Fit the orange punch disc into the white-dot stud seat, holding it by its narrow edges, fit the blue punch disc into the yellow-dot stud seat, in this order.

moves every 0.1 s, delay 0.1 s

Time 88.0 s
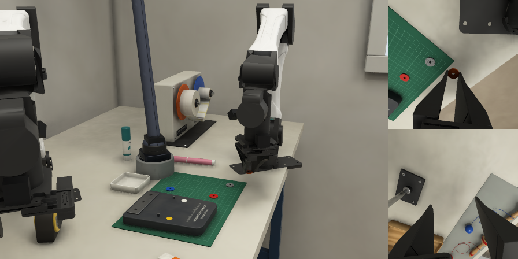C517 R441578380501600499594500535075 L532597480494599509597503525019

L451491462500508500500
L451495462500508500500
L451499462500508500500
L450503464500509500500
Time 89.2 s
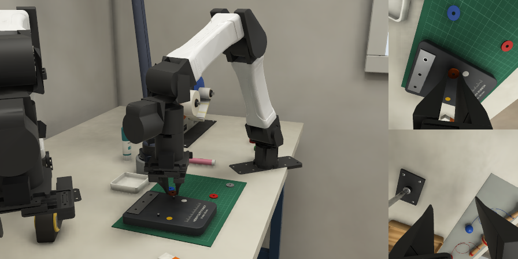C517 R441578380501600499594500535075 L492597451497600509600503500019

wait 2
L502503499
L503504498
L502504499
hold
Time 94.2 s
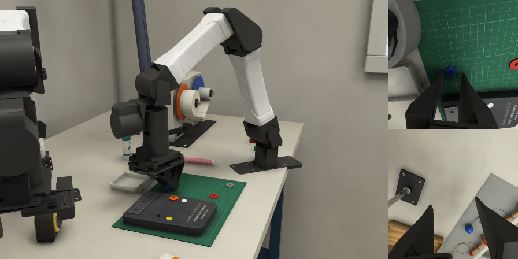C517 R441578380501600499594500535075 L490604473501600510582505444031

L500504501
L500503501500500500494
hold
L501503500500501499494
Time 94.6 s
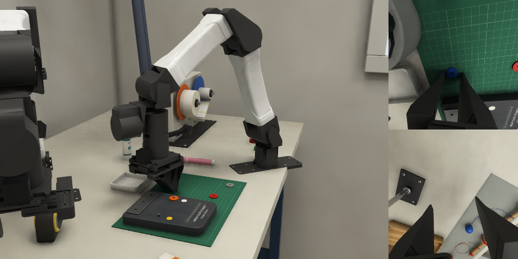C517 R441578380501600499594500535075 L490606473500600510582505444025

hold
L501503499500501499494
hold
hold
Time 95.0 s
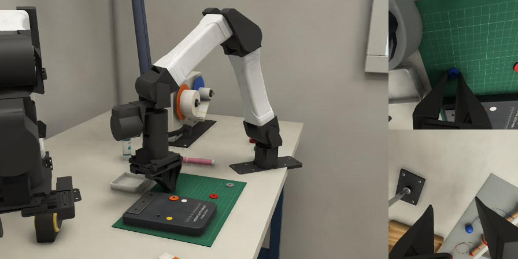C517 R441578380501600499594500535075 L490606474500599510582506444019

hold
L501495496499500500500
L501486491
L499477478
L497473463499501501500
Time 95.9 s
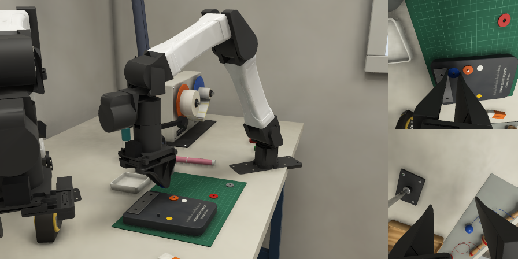C517 R441578380501600499594500535075 L487595453499600509582506444019

L495503449500501501500
L497507460
L498508473
L499507484500500500500
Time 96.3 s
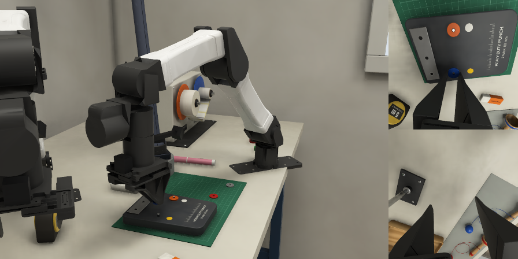C517 R441578380501600499594500535075 L485596436498600509582507443019

L499505492
hold
hold
hold
L503503499
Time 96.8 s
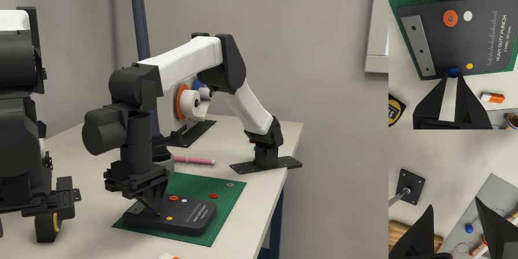C517 R441578380501600499594500535075 L484597433497600509582507444019

L505506497
L504506498
hold
hold
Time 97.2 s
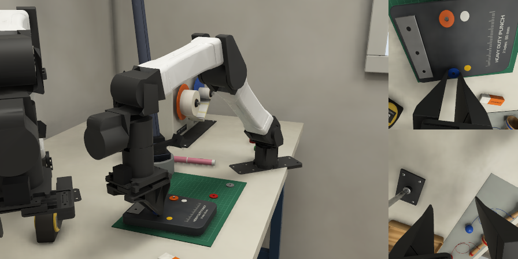C517 R441578380501600499594500535075 L486599432498600509582507444019

hold
L501501499
L502502499
L502503499
L501504499
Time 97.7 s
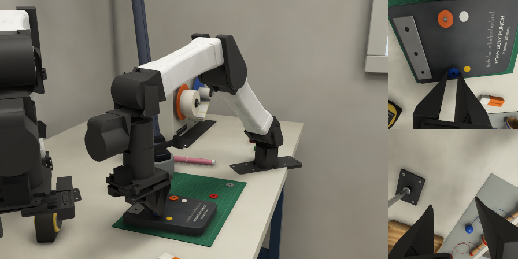C517 R441578380501600499594500535075 L486599432498600509582507444019

hold
hold
hold
L501503499
L501504499
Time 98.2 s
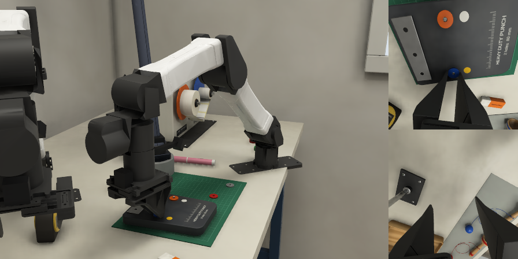C517 R441578380501600499594500535075 L486600432498600509582507444019

L500504499
L500504499
hold
hold
L501504499500501500512
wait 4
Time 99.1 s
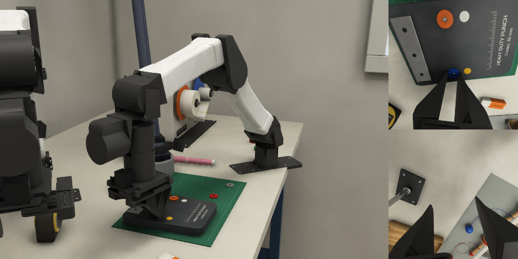C517 R441578380501600499594500535075 L486601433497600509582508444019

hold
hold
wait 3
L502494499
L505482500
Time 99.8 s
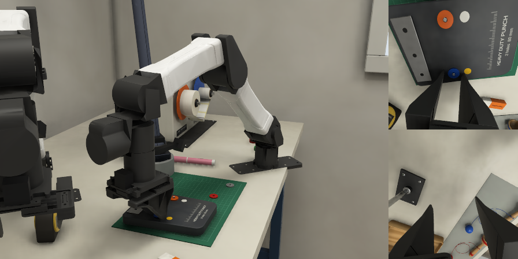C517 R441578380501600499594500535075 L486601433497600509582508444031

L511467503498500500500
L517456507496500502500
L518455507496500503500
L515462506496501502500
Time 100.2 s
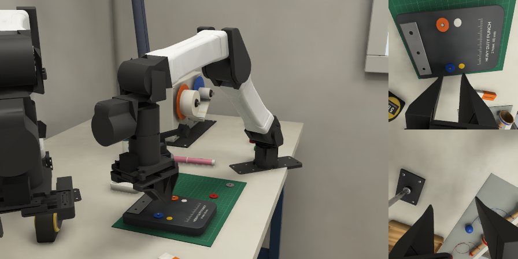C517 R441578380501600499594500535075 L489591434496600508582507444031

L510476504
hold
L502496501
hold
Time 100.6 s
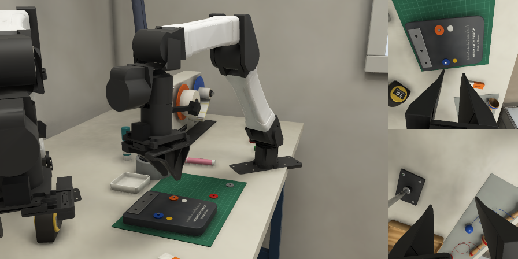C517 R441578380501600499594500535075 L493581435494600504582507443031

hold
hold
hold
hold
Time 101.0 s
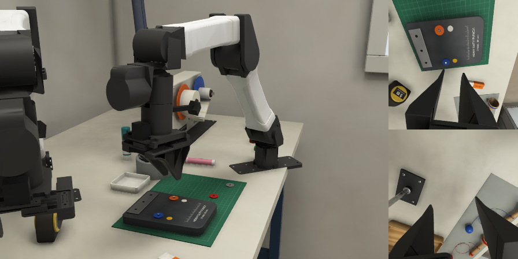C517 R441578380501600499594500535075 L493581435494600504582507443031

hold
hold
hold
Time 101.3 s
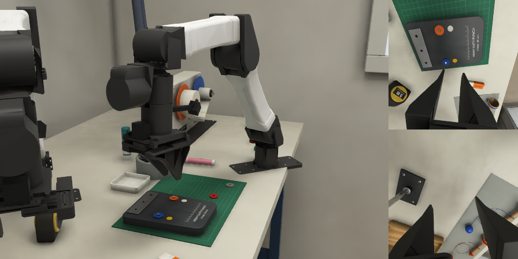C517 R441578380501600499594500535075 L493581435494600504582507443031

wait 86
L501499500500500500500
hold
hold
hold
hold
hold
hold
hold
hold
hold
hold
hold
hold
hold
hold
hold
hold
hold
hold
hold
hold
hold
hold
hold
hold
hold
hold
hold
hold
hold
hold
hold
hold
hold
hold
hold
hold
hold
hold
hold
hold
hold
hold
hold
hold
hold
hold
hold
hold
hold
hold
hold
hold
hold
hold
hold
hold
done
